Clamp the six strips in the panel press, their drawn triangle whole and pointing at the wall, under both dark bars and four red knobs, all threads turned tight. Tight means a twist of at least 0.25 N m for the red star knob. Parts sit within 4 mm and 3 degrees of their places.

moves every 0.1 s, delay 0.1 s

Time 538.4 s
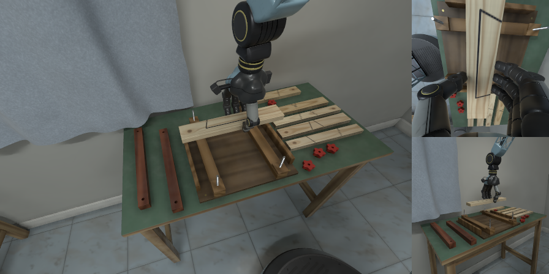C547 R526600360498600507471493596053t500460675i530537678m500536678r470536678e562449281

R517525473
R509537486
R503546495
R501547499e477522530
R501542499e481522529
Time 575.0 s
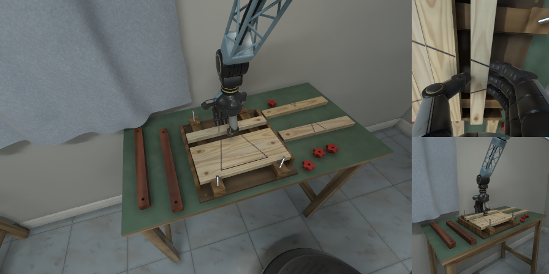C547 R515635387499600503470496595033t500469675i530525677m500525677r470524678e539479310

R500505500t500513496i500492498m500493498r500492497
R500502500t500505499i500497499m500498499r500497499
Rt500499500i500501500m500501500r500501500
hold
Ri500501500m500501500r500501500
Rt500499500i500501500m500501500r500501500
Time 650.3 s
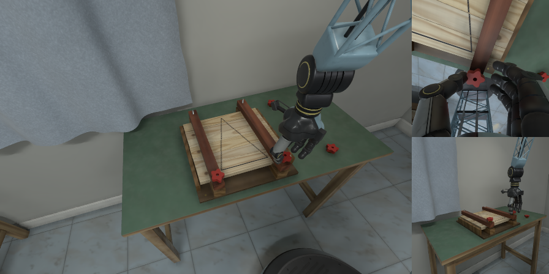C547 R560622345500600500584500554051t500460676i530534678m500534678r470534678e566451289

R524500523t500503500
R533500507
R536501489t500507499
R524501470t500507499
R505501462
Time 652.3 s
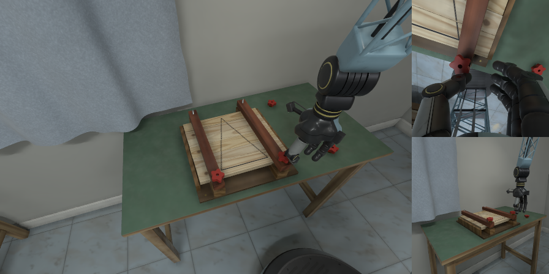C547 R570623340500600500585500553041t500470674i530534678m500534678r470534678e572449291

Rt500493502
Rt500493501
Rt500494501
hold
R499497499
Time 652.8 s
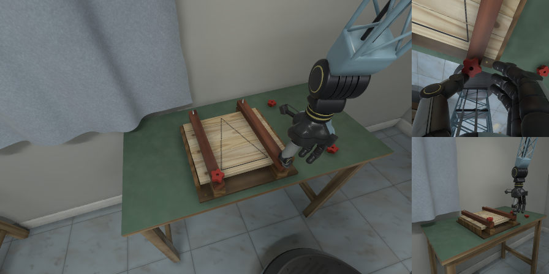C547 R566623339500600500584500554048t500463676i530534678m500534678r470534678e569449288

R499493499
R501486499
R506482501500499500500
R520484508500496500500t500501500
R535492516500493500500t500502500
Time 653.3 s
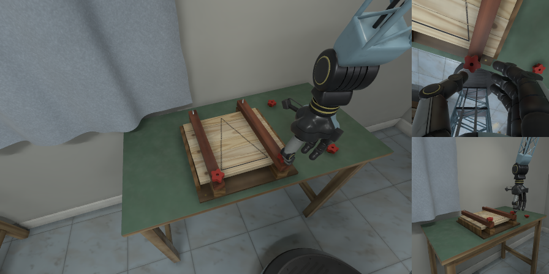C547 R567617339500600500584500555050t500461676i530534678m500534678r470534678e572446284

R545502522500491500500e509504519
R550510524500490500500e499512528
R551515525500489499500e494517535
R553518526500489499500e495521539
R552520526500490500500e496524542
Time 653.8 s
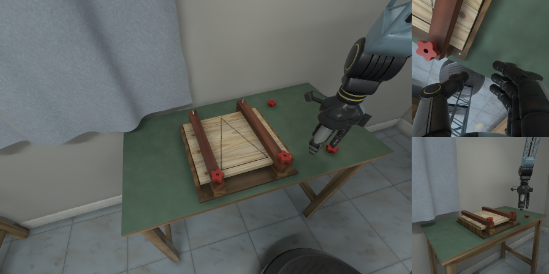C547 R591620352500600500573500568049t500462676i530534678m500534678r470534678e575450294

R549522525501490500500e497527543
R545523522501491499500e504526541
R540523519501492499500e515522538
R530520514501494499500e520516529
R518514508501496500500e519509518
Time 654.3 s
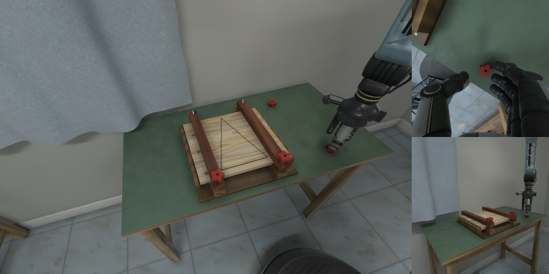C547 R614632365500600500561501579049t500463676i530534678m500534678r470534678e576463317

R507508503e513503508
R502503501e507500502
R500501500500500499500e502499500
R500499500e500499499
Re500499500
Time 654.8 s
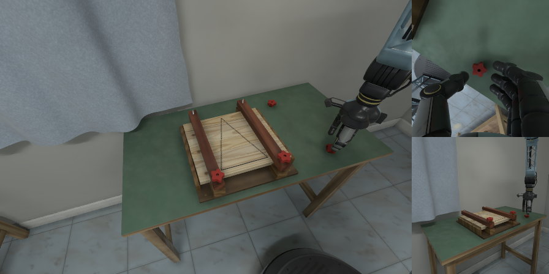C547 R617635366500600500559500581049t500463676i530534678m500534678r470534678e581465322

hold
R500502500
R500506500
R500512500
R499518500
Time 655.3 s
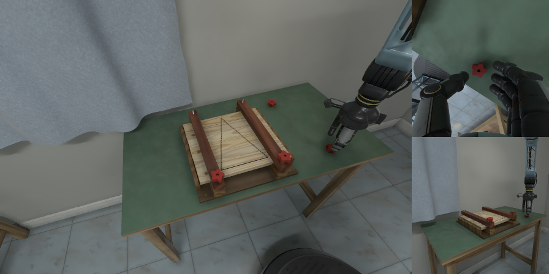C547 R617637367500600500559500581049t500463676i530534678m500534678r470534678e582466323

R500520500
R500517500
R500512500
R500508500
R500504500
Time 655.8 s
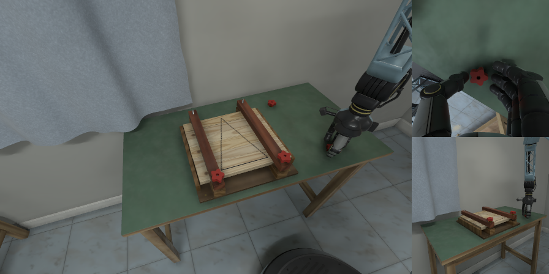C547 R617645367500600500559500581049t500463676i530534678m500534678r470534678e585471330

hold
hold
hold
R500500500t500504500i500496500m500496500r500496500
Rt500506500i500494500m500495500r500495500
Rm500495500r500495500
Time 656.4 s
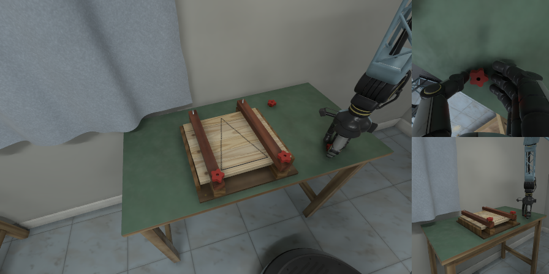C547 R617646367500600500559500581046t500464676i530533678m500533678r470533678e585471330

Rt500506500i500494500m500495500r500495500
Rt500506500i500495500m500495500r500495500
Rt500505498i500498499m500498499r500498499
Rt500509497i500497499m500495499r500496499
Rt500513495i500495498m500492497r500495498
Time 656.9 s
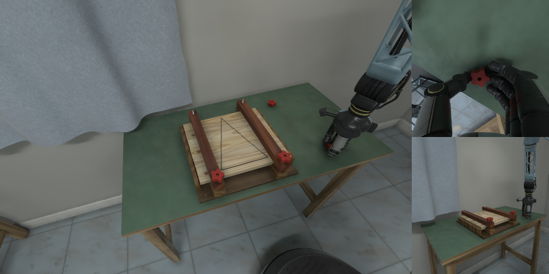C547 R617646367500600500559500581036t500470676i530526678m500529679r470526678e585471330

Rm500490497
Rm500489497
Rt500510498i500497500m500486497r500497500
Rt500507499i500499500m500487497r500499500
Rt500502500i500502501m500489498r500502501
